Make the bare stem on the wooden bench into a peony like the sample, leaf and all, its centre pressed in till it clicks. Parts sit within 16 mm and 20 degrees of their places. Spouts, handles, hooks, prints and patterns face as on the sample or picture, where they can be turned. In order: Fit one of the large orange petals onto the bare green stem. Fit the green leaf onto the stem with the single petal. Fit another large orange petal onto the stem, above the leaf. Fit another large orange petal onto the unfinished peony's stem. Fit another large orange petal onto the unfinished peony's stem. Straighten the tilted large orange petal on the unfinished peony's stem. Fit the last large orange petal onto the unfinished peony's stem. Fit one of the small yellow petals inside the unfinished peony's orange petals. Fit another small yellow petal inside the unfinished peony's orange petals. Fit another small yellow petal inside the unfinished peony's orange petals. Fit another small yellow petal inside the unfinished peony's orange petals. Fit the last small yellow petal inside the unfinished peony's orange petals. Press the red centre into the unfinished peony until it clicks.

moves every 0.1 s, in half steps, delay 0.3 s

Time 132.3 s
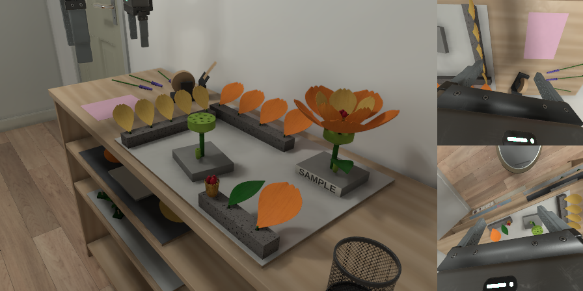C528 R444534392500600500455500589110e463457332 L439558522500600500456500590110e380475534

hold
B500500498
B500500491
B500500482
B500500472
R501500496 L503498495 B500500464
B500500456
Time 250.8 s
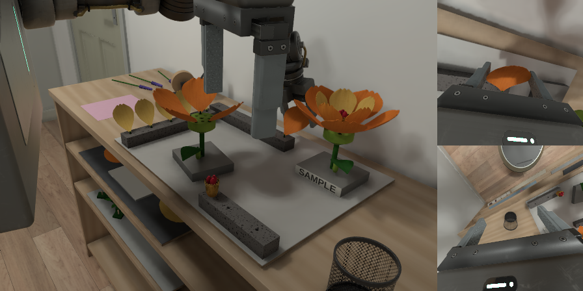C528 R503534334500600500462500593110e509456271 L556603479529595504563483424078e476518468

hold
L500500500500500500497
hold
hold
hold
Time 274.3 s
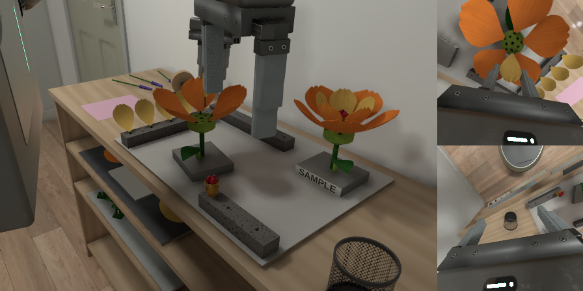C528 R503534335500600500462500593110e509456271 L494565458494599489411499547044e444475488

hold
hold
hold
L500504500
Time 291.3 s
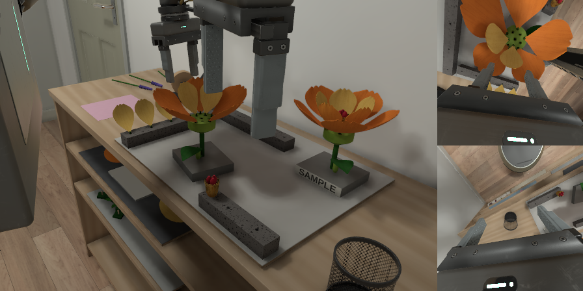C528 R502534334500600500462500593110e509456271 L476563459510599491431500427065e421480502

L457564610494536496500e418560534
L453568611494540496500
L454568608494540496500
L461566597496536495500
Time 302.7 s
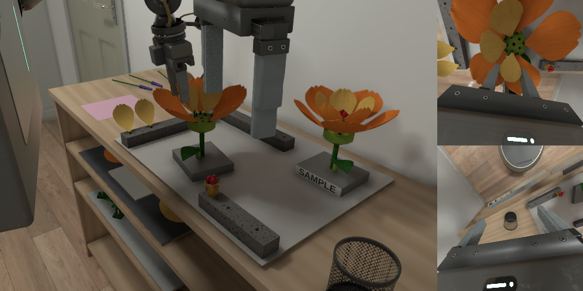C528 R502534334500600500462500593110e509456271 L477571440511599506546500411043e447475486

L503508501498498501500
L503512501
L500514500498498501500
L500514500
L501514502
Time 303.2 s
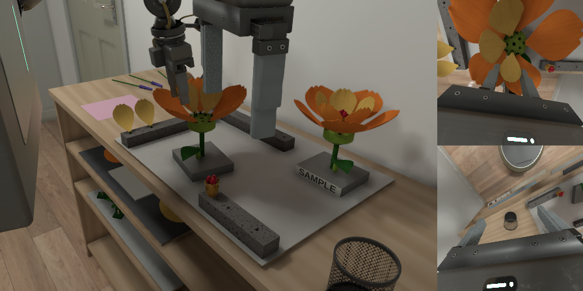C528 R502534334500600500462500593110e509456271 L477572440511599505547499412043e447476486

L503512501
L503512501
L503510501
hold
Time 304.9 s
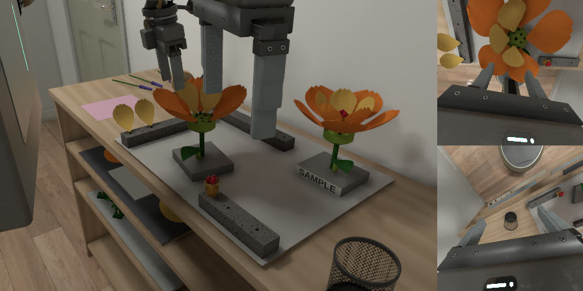C528 R502534334500600500462500593110e509455271 L472561442511599504550498413065e435469490

L449536593480422503500
L450536591479422505500
L450536591480422509500
L450536591480422511500
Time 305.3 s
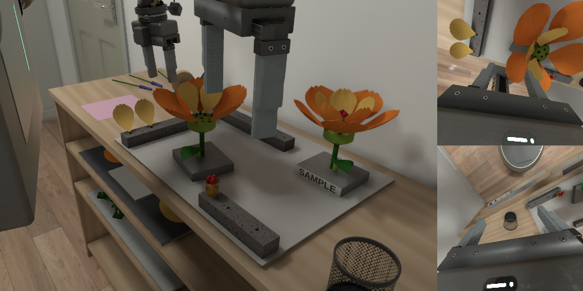C528 R502534335500600500462500593110e509456271 L463566459509599496580490441065e412482505

L452540590481422513500e405566517
L455546587481424513500e418560508
L462558570485436511500
L472564549489454510500
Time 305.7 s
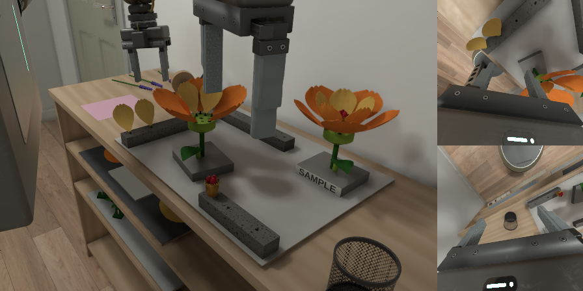C528 R502534334500600500462500593110e509456271 L453574477508599487599490492065e390497512

L486558526494476506500
L497542511499490503500
L500522500
hold
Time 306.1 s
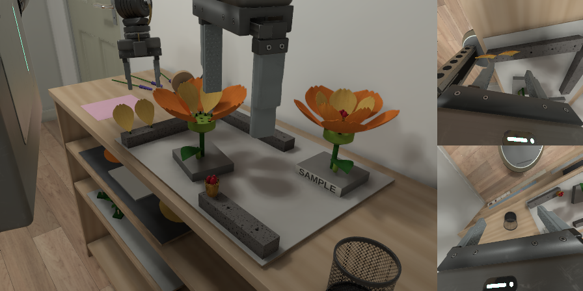C528 R502534334500600500462500593110e509456271 L446585490508597479595499532065e382506513

hold
L500498500
hold
L502504499
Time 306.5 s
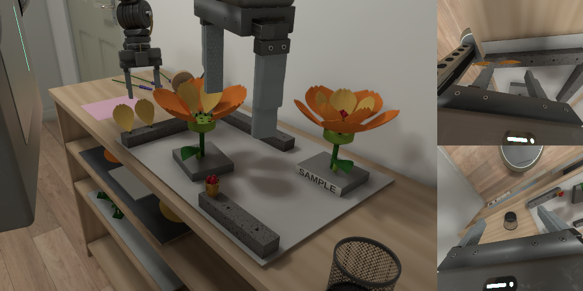C528 R503534334500600500462500593110e509456271 L446589491507598479594500534065e382507513

L503514497
L506522498e508514504
L510522505
L513518513
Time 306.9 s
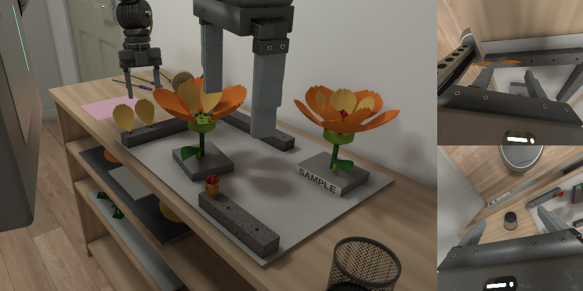C528 R502534334500600500462500593110e509456271 L446590491508598479594500534065e383507513

L517508520
L510500516
L500494506
L491494499
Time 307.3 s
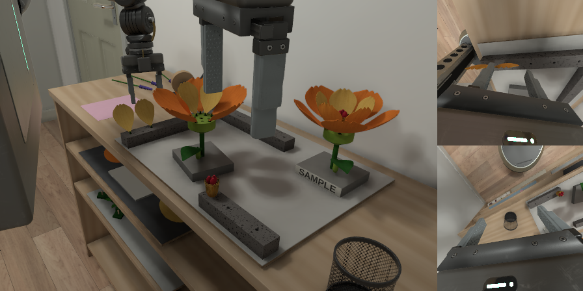C528 R502534334500600500462500593110e510455271 L448594492507598479594500534065e385509513

L486494496
L489498497
hold
hold
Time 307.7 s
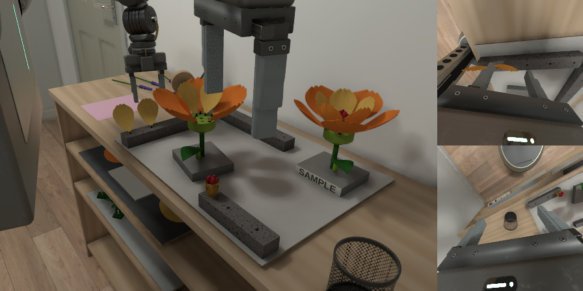C528 R503534334500600500462500593110e510455271 L448593493508598479594500534065e384509513

hold
L499504498500498500500
L499510496
L498524494500498500500
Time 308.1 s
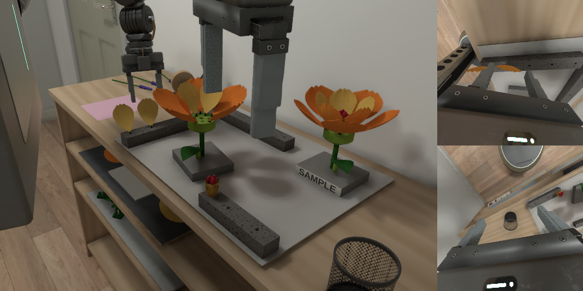C528 R503534334500600500462500593110e509455271 L447593493508598479594500534065e383509513

L500534494500498500500
L502532493
L503522495e508514499
hold
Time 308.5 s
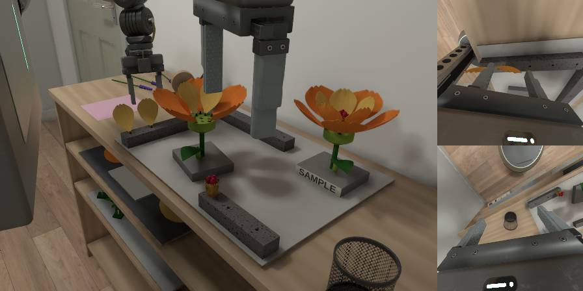C528 R502534334500600500462500593110e510455271 L447595493508598479594500535065e384510513

hold
hold
hold
hold
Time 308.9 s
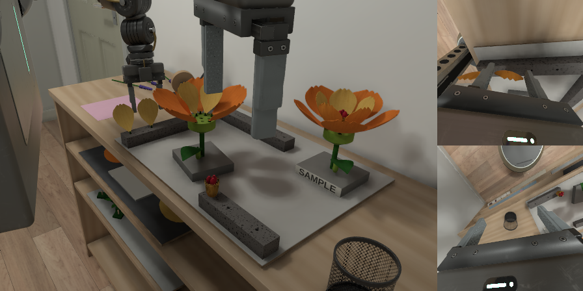C528 R503534334500600500462500593110e509456271 L447600492508598479594500535065e385512514

L500500500500500500497
hold
hold
L500500500500500500497
hold
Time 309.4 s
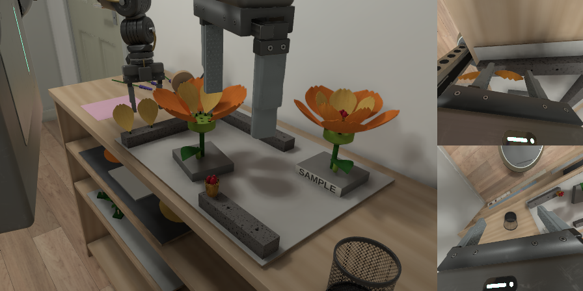C528 R503534334500600500462500593110e509456271 L447600492508598479594500535062e385512514

L500500500500500500497
hold
hold
L500500500500500500497
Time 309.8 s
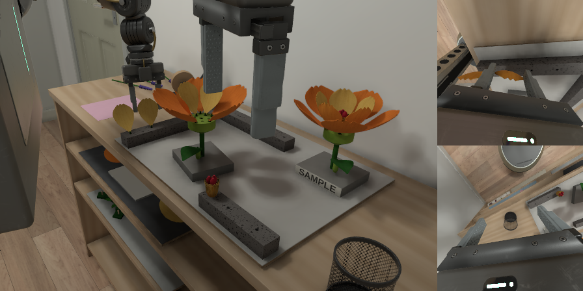C528 R502534334500600500462500593110e509456271 L447600492508598479594500535057e385512514

L500498500
L500496500
L499496498500500500497
L499496498
hold
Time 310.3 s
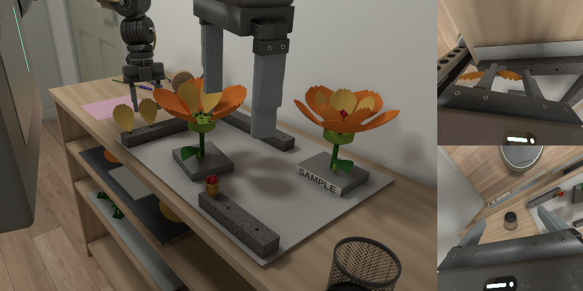C528 R502534334500600500462500593110e509456271 L447600492508598479594500535054e385512514

L500498500500500500497
hold
hold
L500500500501500502497
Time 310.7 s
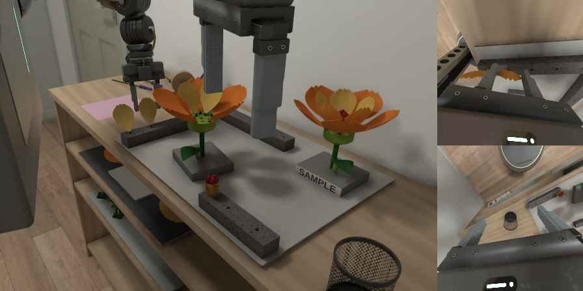C528 R502534334500600500462500593110e509456271 L447599491508598479594500535051e384512513

hold
hold
hold
L500500500500500500497
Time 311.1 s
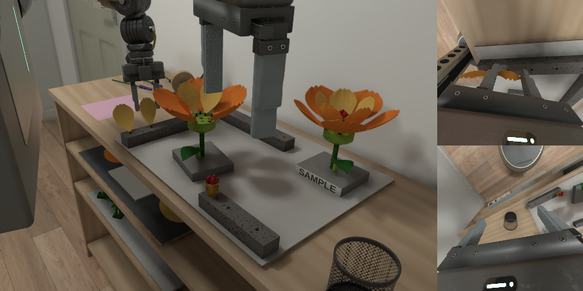C528 R502534334500600500462500593110e509456271 L447599492507598480594500535047e385512514

L500500500500500500509
L500500500500500500497
hold
hold
hold
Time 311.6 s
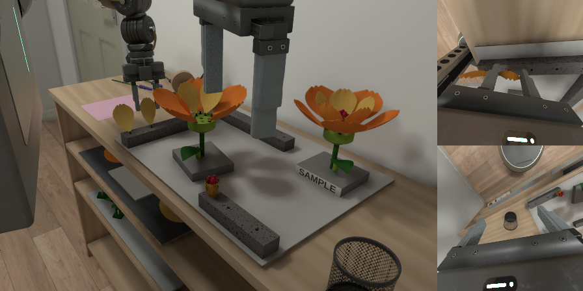C528 R502534334500600500462500593110e509456271 L447599492507598480594500535046e385512514

hold
L498500501499500498500
hold
hold
L499498498
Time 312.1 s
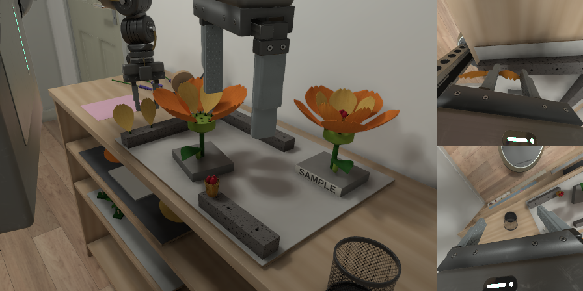C528 R502534334500600500462500593110e509456271 L447599492507598480594500535044e385512514

hold
hold
hold
L500488500
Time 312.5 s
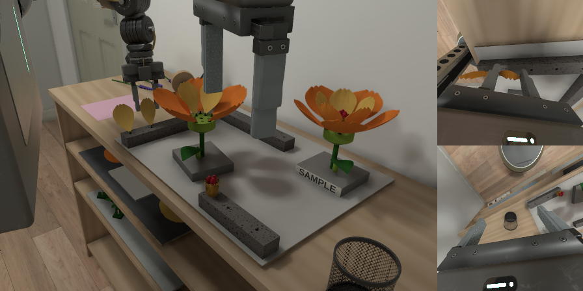C528 R502534334500600500462500593110e509456271 L447599492508598479594500535044e384512513

L500476500
L500462500
L499452498
L501428497500504500500
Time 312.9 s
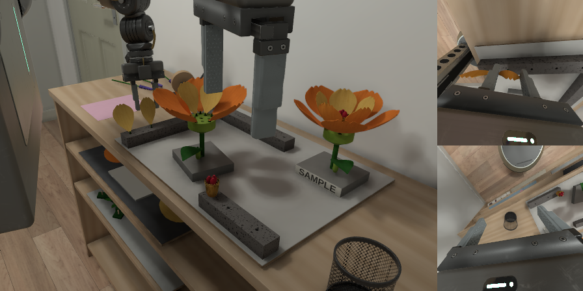C528 R503534334500600500462500593110e509456271 L447597492508598480594500535044e384512513

L505406496502514499500
L513388489506534498500e522446497
L524384477509556497500e541410490
L539390464511572496500e561386482
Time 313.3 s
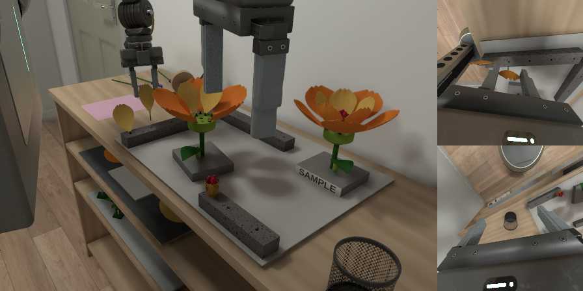C528 R502534334500600500462500593110e509456271 L448584491508598480595499532044e383509513

L551402456513580496500e573386473
L564418445511582496500e588386462
L571434436509582497500e598396452
L578450432508584499500e608408445
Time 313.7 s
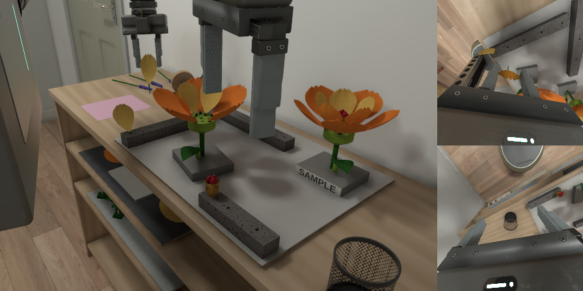C528 R502534334500600500462500593110e509456271 L453564487504599484600495495044e389495511

L583464428506584500500e613428441
L586474425504584501500
L588480422504582501500
L588486422503582503500
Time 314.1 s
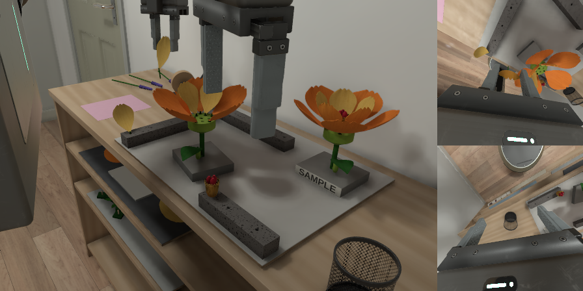C528 R502534334500600500462500593110e509455271 L467552474498600491581496441044e408474502

L586492423501580504500
L586506423500580506500e608480407
L583522426499574504500e603496411
L566550444499558504500e589524438
